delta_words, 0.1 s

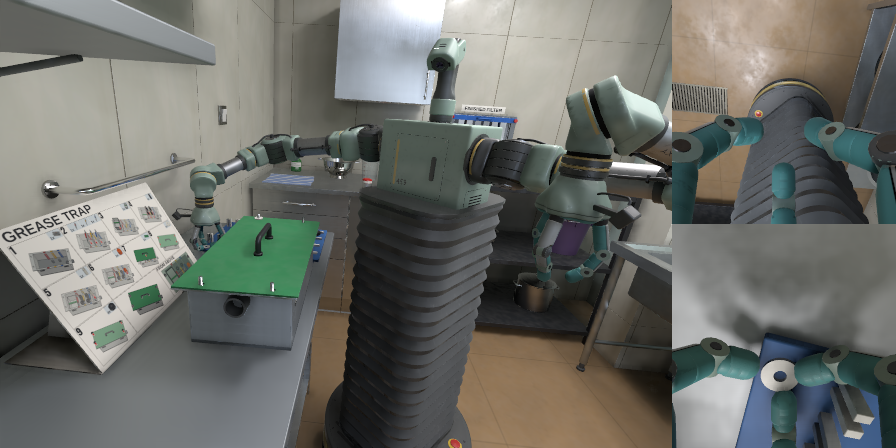R -419 482 1091, -1 100 0, 32 0 95, 24, tips 0 -26 133, 14 8 133, -15 9 133. L 362 217 487, 0 100 0, -85 0 -53, 34, tips 0 25 147, 21 -13 146, -22 -13 147. Base. Camera 492, 2 32 95, 100 -7 0

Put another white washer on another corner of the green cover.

R down 1 near 1 tipaway 0 close 4t500504498i498498498m502498498 L left 1 open 1t500501500i500500500m499500500 B500500500
